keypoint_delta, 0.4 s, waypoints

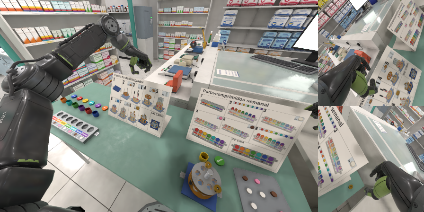R 653 356 302, 0 100 0, -11 0 99, 23, tips 15 21 124, 15 73 126, 6 43 74, -10 40 66, -22 40 60. L -89 232 523, 0 100 0, -87 0 -49, 16, tips 17 -25 107, 17 -69 108, 7 -44 74, -10 -41 66, -21 -39 60. Base. Camera 554, 0 65 76, 100 0 0

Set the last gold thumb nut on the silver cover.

R488653500510501507494500495t500499500i500500500m499500500r500500500l501500500 L500500500496500498504500502t499500500i500501500m500500499r500500500l500500500 B500500500
